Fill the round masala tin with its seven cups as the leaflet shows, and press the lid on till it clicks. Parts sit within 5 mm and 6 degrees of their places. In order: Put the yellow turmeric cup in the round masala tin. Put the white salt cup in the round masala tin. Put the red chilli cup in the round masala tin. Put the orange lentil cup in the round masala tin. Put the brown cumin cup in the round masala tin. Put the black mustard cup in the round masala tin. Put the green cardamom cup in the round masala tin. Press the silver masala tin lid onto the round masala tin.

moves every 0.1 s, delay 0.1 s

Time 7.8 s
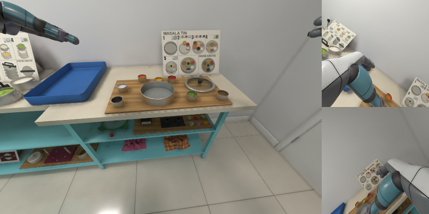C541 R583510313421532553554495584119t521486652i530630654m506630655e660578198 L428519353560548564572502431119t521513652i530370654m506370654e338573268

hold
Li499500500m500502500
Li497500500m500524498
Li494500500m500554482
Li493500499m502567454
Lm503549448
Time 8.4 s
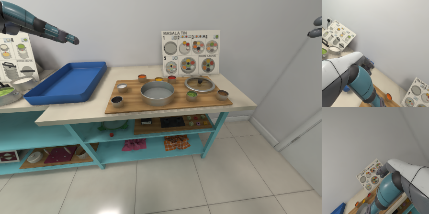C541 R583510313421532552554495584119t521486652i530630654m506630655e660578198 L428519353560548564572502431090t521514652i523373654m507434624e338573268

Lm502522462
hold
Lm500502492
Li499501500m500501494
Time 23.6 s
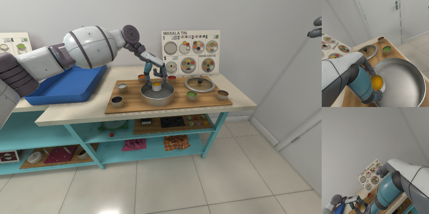C541 R583510313421532552554495584119t521486652i530630654m506630655e660578198 L495584395504598481402500482032t521479653i522409654m509445579e386542329

L500503500
hold
hold
hold
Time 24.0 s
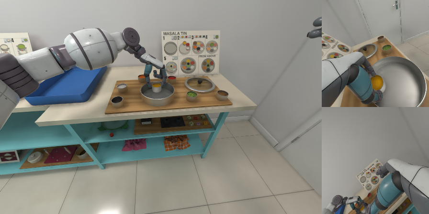C541 R583510313421532552554495584119t521486652i530630654m506630655e660578198 L495585395504598481402500482032t521479653i522409654m509445579e385541329

Lt501492499i501507499
Lt500497500i500502500
Lt500501500i500499500
hold
Lt500501500
L500499500500499500500t500501500i500499500
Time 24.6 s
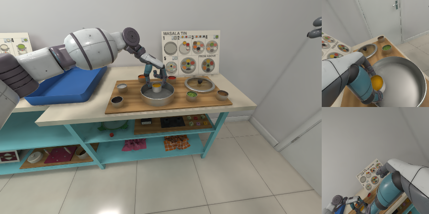C541 R583510313421532552554495584119t521486652i530630654m506630655e660578198 L495585395504598481402500482035t521481653i522407654m509445579e385541329

L500493500t500503500i500498500
L499485500i500497500
L496477500499498500500t500502500i500498500m500500501
L492474501498496499500t501500500i500498500m500501506
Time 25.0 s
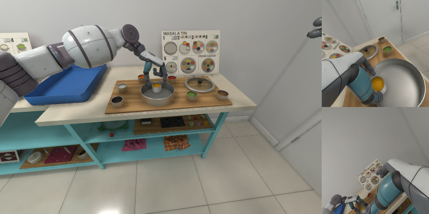C541 R583510313421532552554495584119t521486652i530630654m506630655e660578198 L495579395504598481402500481038t521483653i522404654m509445579e385540329

L483481501497491498500t500503500i500495500m500502509
L474491501496487497500t500504500i500493500m499501509e475496484
L467499502496483496500m499500507e467499478
L465499502495482495500m499499505e466501476
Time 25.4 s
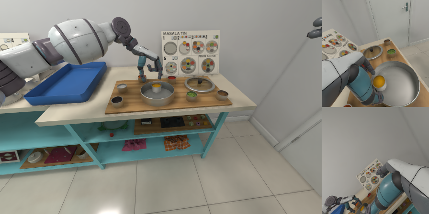C541 R583510313421532552554495584119t521486652i530630654m506630655e660578198 L484574395513597477408503461044t521487653i522398654m508446590e376537323

L465501501495482495500e467502474
L465500502495482495500
L465500501495481495500
L464503500495481495500
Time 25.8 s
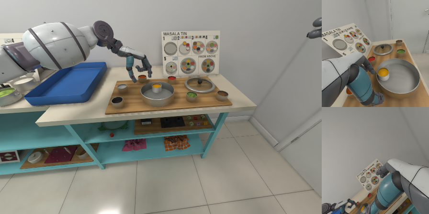C541 R583511314421532552554495584119t521486652i530630654m506630655e660579198 L470575396526593475422505438045t521487653i522397654m508446592e363539313

L465500501495482495500
L465501501495482495500
L465501501495482495500
L465501501495481496500
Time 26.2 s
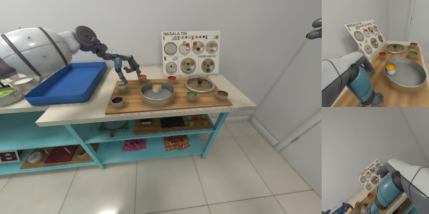C541 R583511313421532552554495584119t521486652i530630654m506630655e660579198 L458575396537590477438505422045t521487653i522397654m508446592e352541301

L465500501495481496500
L466501500495482495500
L466501500495483495500
L469501499495484496500
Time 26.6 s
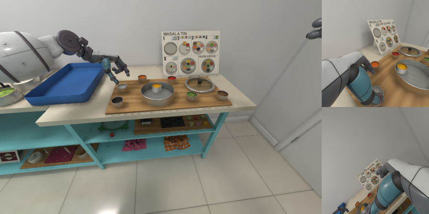C541 R583511314421532552554495584119t521486652i530630654m506630655e660579198 L445575397549585481461502408045t521487653i522397654m508446592e344541290

L477500500496487497500
L485500500498492498500
L494500500
L498500500500499500500
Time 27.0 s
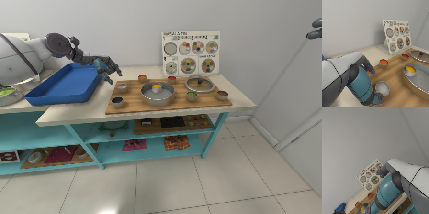C541 R583511314421532552554495584119t521486652i530630654m506630655e660579198 L438575397554583485473500404045t521487653i522397654m508446592e340541284

hold
hold
L506506497
L513513495
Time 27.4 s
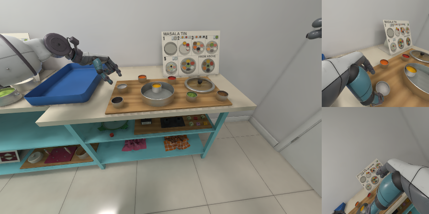C541 R583511314421532552554495584119t521486652i530630654m506630655e660579198 L439576397554583485474500404045t521487653i522397654m508446592e340541284

L517521493
L517524493t500497500i500502500e501500503
L510523495t500494500i500506500
L504516498i500509500
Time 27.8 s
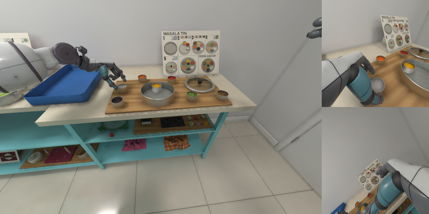C541 R583510313421532552554495584119t521486652i530630654m506630655e660578198 L445584394554583485473500404040t521483653i522401654m508446592e341540284

L500509500500499500500t500495500i500505500
Lt500496500i500505500
hold
Lt500497500
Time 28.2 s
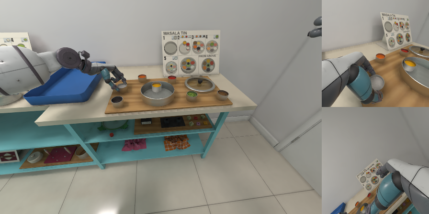C541 R583510313421532552554495584119t521486652i530630654m506630655e660578198 L445586394554583485474500403033t521479653i522406655m508446592e341541284

Lt500501500i500501500
L500498500t500497500i500504500m500500499
L500492500t501493499i501508499m501500496
L500484500t501491499i501509499
L500472499m500500496
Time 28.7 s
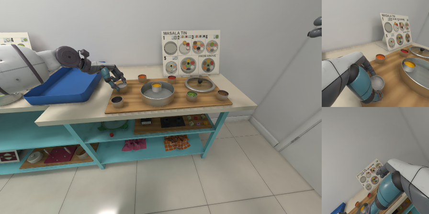C541 R583510313421532552554495584119t521486652i530630654m506630655e660578198 L445583394554583486474500403032t521479653i522407654m509446589e341540284

L502464499t501490499i501510499m500500496
L512467496500501500500m500500496
L524477493500502500500m500500496
L538489490500503500500
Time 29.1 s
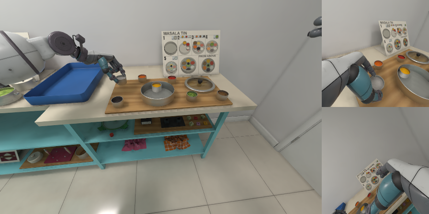C541 R583510313421532552554495584119t521486652i530630654m506630655e660578198 L451570392554583485473500404032t521478653i522408655m509446584e342539286

L548497487499504500500m500500496e513496521
L554501485499504500500e515494523
L555500484500504500500
L554500483501504500500m500499498
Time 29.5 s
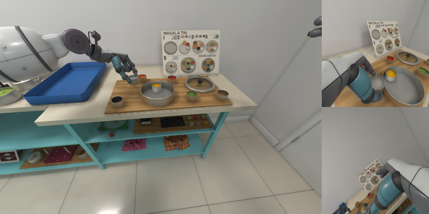C541 R583510313421532552554495584119t521486652i530630654m506630655e660578198 L470570386553583482468499405032t521478653i522408655m509446581e348537295

L554500483500505500500
L555501484500505499500e522497527
L554502485500504499500
L552502485500504500500
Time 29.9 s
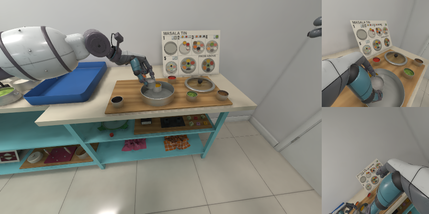C541 R583510313421532552554495584119t521486652i530630654m506630655e660578198 L492570379552583479462500408032t521478653i522408655m509445579e357536306

L548501485500503500500
L537500489500503500500e519498519
L524500493e513495512
L511500497e505498505
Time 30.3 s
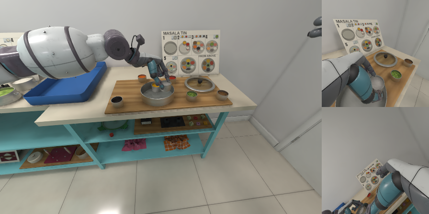C541 R583510313421532552554495584119t521486652i530630654m506630655e660578198 L508571374550583476458500409032t521478653i522408655m509445579e365536314

Le501499501
hold
hold
L499502501
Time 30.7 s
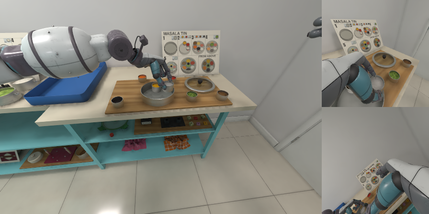C541 R583510313421532552554495584119t521486652i530630654m506630655e660578198 L509571374550583476458500409032t521478653i522408655m509445579e366535315

L499505502
L500510502
L500514501
L500518501
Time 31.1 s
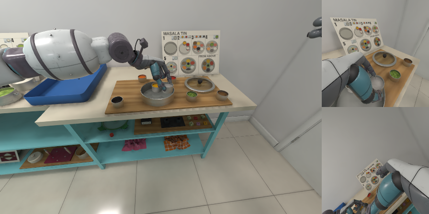C541 R583510313421532552554495584119t521486652i530630654m506630655e660578198 L508576375550583476458500409032t521478653i522408655m509445579e366537315

L500520500
L500520500
L500517500
L500512500
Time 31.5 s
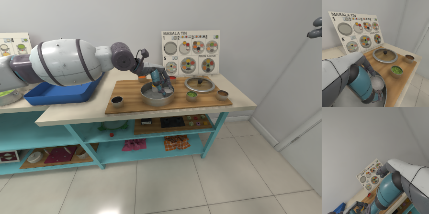C541 R583510313421532552554495584119t521486652i530630654m506630655e660578198 L508583375550583476458500409032t521478653i522408655m509445579e366540315

L500507500
hold
hold
L500500500
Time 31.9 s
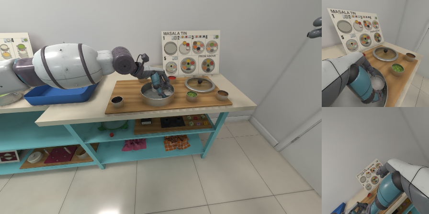C541 R583510313421532552554495584119t521486652i530630654m506630655e660578198 L508585375550583476458500409032t521479653i522407655m509445579e366541315

hold
Lt500492499i501507499
Lt500497500i500502500
Lt500501500i500499500
hold
Lt500501500i500499500
Lt500501500
L500499500t500503500i500497500
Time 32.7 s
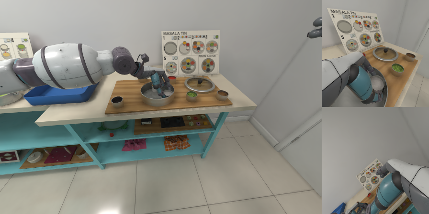C541 R583510313421532552554495584119t521486652i530630654m506630655e660578198 L509585375550583476458500409035t521480653i521406655m509445579e366541315

L500493500
L500485501500499500500m500500501e498492499
L500478504500497500500t501500500i500499500m500501507e501489501
L500475509500495500500i500498500m500502509e502490502
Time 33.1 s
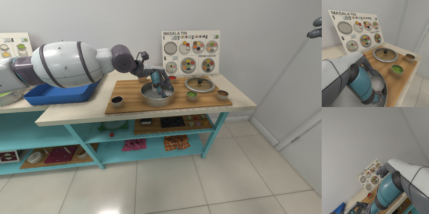C541 R583510313421532552554495584119t521486652i530630654m506630655e660578198 L508581375551583477459500409039t521483653i521403655m509445580e366539315

L501482518500490500500t500504500i500495500m500501509e506492505
L501492527500485500500t500505500i500494500m500500507e508495507
L502499533500482499500e512499510
L502501536500481499500e515500512
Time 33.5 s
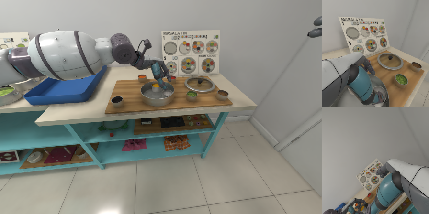C541 R583510313421532553554495584119t521486652i530630654m506630655e660578198 L509574386555583487477499403044t521486653i521398655m509446591e369536318

L503501536500480500500m500500501e518499514
L502500536501479500500e519497514
L503501535501479500500m500500501
L503501536501480500500
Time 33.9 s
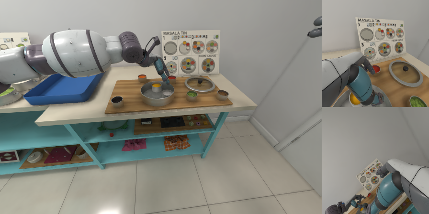C541 R583510313421532552554495584119t521486652i530630654m506630655e660578198 L510574401557582502505500400046t521487653i521397655m509446592e376536323

L503502535500481500500
L503501532501482500500
L503501524501485500500e520498512
L502501515501490500500
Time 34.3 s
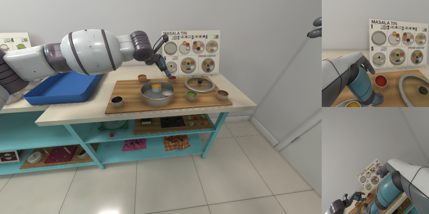C541 R583510313421532552554495584119t521486652i530630654m506630655e660578198 L511574414555582516529499404046t521487653i521397655m509446593e386536329

L501500507
L499501503
hold
hold
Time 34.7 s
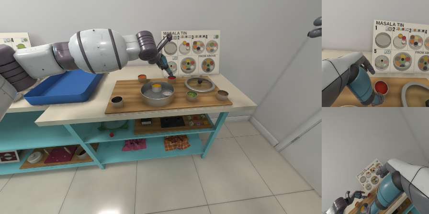C541 R583510313421532552554495584119t521486652i530630654m506630655e660578198 L511574417555582519532500405046t521487653i521397655m509446593e387536330

L506505502
L512512503
L515520504
L514524504500499500500t500498500i500501500
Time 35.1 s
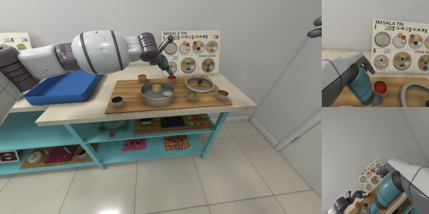C541 R583510313421532553554495584119t521486652i530630654m506630655e660578198 L514577417555582519532500405046t521487653i521397655m509446593e391538332

L509521503500499500500t500494500i500505500e510507505
L503516501t500491500i500508500
L499507500t500496500i500505500
Lt500496500i500503500m500500499
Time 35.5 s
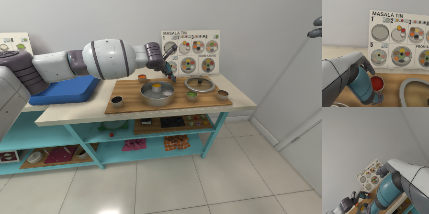C541 R583510313421532552554495584119t521486652i530630654m506630655e660578198 L517585418554582519533500406037t522481653i521403655m509446593e393541333

Lt500501500i500501500m500499500
Lt500497500i500505500
Lt500496500i500504500m500500501
L500499500t500497500m500501500
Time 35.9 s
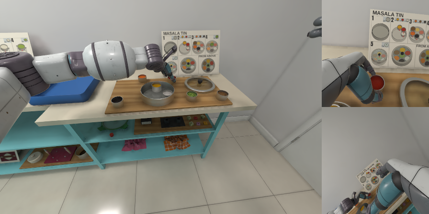C541 R583510313421532552554495584119t521486652i530630654m506630655e660578198 L517586418554582519533500406033t521479653i521406655m509445593e393541333

L500494500t500494499i501506499m500500497
L500487500t500491499i501510499m500501496
L500475500t501492499m500501496
L500467498500499500500t501490499i501510499m500500496e500485500
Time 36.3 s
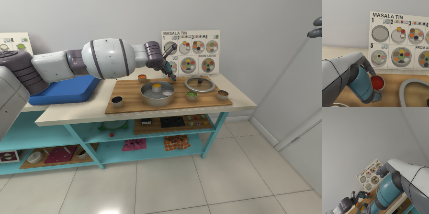C541 R583510313421532552554495584119t521486652i530630654m506630655e660578198 L517578418554582519533500406031t521478653i522407655m509447589e393539333

L498468493500497501500m500500496e499482499
L496475485500495501500m500500496e497486498
L492485474500490500500t501491499m500500496e495492497
L489495464499486500500t501492499i501508499m500500496e495495497
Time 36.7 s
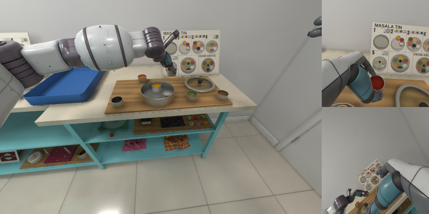C541 R583510313421532552554495584119t521486652i530630654m506630655e660578198 L515569411552582525543500410031t521478653i522408655m509446584e391533332

L488500458499484500500i501507499m500500496e495494497
L488501455499483501500t501493499m500499497
L488503457500483501500
L490503461499485501500t500493499e504497502
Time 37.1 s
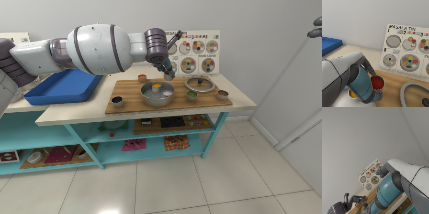C541 R583510313421532552554495584119t521486652i530630654m506630655e660578198 L510570396546581535561500420032t522478653i522407655m509445580e390532331

L492503472499489501500t500492499i501508499m500499499
L495502482499493501500t500491499
L498503491i501509499m500499499
L500501497499499501500
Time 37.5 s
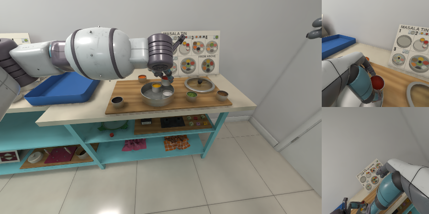C541 R583511313421532552554495584119t521486652i530630654m506630655e660579198 L507571387542582540569500428032t521478653i522408655m509444579e391533332

Li501508499m500500499
hold
Lt501492499
L500502500i501507499
L500506500
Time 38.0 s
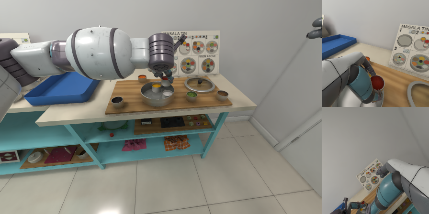C541 R583511313421532552554495584119t521486652i530630654m506630655e660579198 L507571387541582540569500428032t521478653i522407655m509444579e391532332

L500511500
L500515501
L499518500t501491499i501509499e499506500
L499518500t501490499e499505500
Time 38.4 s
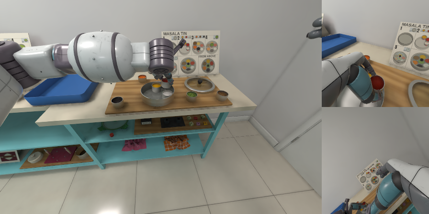C541 R583510313421532553554495584119t521486652i530630654m506630655e660578198 L507577387541582539569500428032t522478653i522407655m509444578e391535332

L500512500
L500507500
L500503500
Lt501492499i501508499
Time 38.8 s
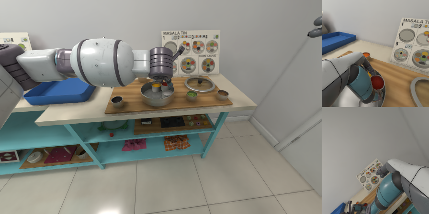C541 R583510313421532552554495584119t521486652i530630654m506630655e660578198 L507580387541582540569500428032t522478653i522407655m509444578e391536332

Lt501493499
hold
Lt500495499i500506499
L500500500500499500500t500498500i500502500
Lt500499500i500499500
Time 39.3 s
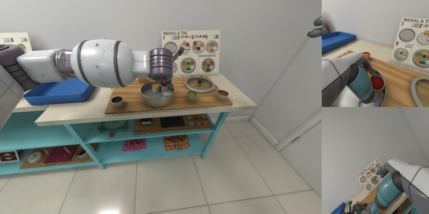C541 R583510313421532552554495584119t521486652i530630654m506630655e660578198 L507580387541582540570500428033t522479653i521407655m509444578e391536332

Lt500501500
Li500499500
Lt500501500i500499500
L500499500t500503500i500496500m500501502
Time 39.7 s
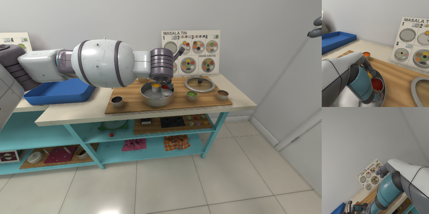C541 R583510313421532552554495584119t521486652i530630654m506630655e660578198 L507580388541582540570500428035t522480653i521405655m509444579e392536332

L499494500t500502500i500497500m500501507
L496488502m500502509
L488484509500502501500m500501509
L478484516499503501500t500501500i500499500m500500507e478492488
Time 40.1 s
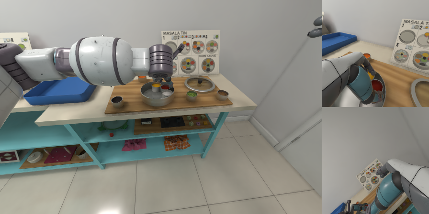C541 R583510313421532552554495584119t521486652i530630654m506630655e660578198 L504576390541582539569501427037t522481653i521403655m509446588e389535331

L467490524499505501500t500505500i500495500m500499505e470493482
L460496528499505501500t500506500i500494500e466499479
L456499531499506502500e467502478
L456500532498506502500t500502500m500500501e468503478
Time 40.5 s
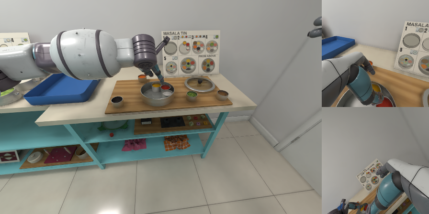C541 R583510313421532552554495584119t521486652i530630654m506630655e660578198 L488574401541584534563501422045t522487653i521397655m509445592e377533323

L456499532499506501500e471501478
L457499531499506501500e475502480
L458499530499505502500e478502482
L462500527499505502500e484501486
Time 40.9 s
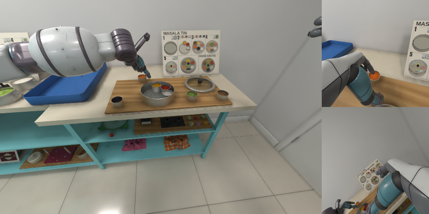C541 R583510313421532553554495584119t521486652i530630654m506630655e660578198 L471574414542586528557500418046t522487653i521397655m509446593e367534316

L471500521500504501500
L482499513500502500500
L491501506
hold
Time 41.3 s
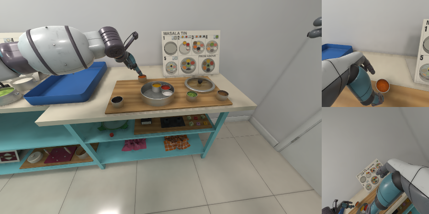C541 R583510313421532552554495584119t521486652i530630654m506630655e660578198 L464574418542587527554500416046t522487653i521397655m509446593e363535313

hold
hold
L506505504
L512512508
L516521510
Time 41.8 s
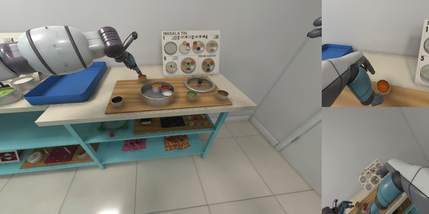C541 R583510313421532552554495584119t521486652i530630654m506630655e660578198 L466575420542587527554500416046t522487653i521397655m509446593e366535315

L515525509t500497500i500501500
L509522506t500494500i500505500e508505507
L503516502i500508500
L500507500t499495500i500510500
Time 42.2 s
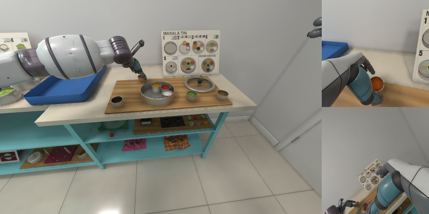C541 R583510313421532552554495584119t521486652i530630654m506630655e660578198 L470585423542587527554500416039t522483653i521401655m509446593e369538317

L500503499t500496500i500505500
Li500504500
Lt500497500i500501500
Lt500499500i500504500
L500499500t500496500i501507499m500500498
